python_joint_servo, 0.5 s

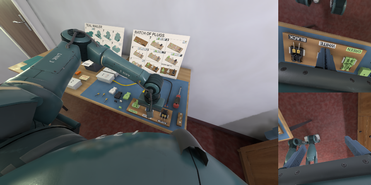R joints -6 111 11 126 110 -82 38, 329 -350 201, 0 0 -100, 0 -100 0, 110. L joints 94 28 -112 118 -96 71 90, 353 78 39, 0 1 -100, 0 100 1, 3. Torso joints 359. Base. Head 23 49. Camera 101 30 485, 61 26 -75, 39 -92 0
right.servo_j([-0.105, 1.934, 0.196, 2.198, 1.914, -1.427, 0.656])
right.gripper.move(0.110)
left.servo_j([1.643, 0.495, -1.947, 2.056, -1.678, 1.245, 1.570])
left.gripper.move(0.003)
torso.move(0.359)
base.move(0.000, 0.000, 0.000)
head.move(0.399, 0.849)

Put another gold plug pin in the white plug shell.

right.servo_j([-0.098, 1.936, 0.200, 2.195, 1.922, -1.434, 0.654])
left.servo_j([1.742, 0.823, -2.023, 2.206, -1.677, 1.243, 1.275])
left.gripper.move(0.013)
torso.move(0.356)
head.move(0.397, 0.849)
